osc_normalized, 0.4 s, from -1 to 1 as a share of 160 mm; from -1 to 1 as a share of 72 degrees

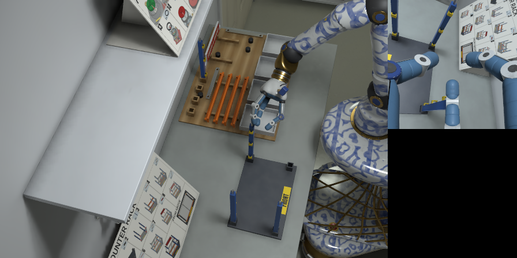R 429 189 326, 21 85 -49, 97 -25 -1, 38, tips 0 -27 147, 23 13 147, -23 13 146. Base. Camera 287 1074 1684, 21 -50 -84, -96 -28 -8

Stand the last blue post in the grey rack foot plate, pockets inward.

[0.320, -0.562, -0.042, -0.038, 0.009, -0.223, 0.47, 0.000, 0.000, 0.000, 0.000, 0.000, 0.000, 0.000, 0.000, 0.000, 0.000, 0.000, 0.000]
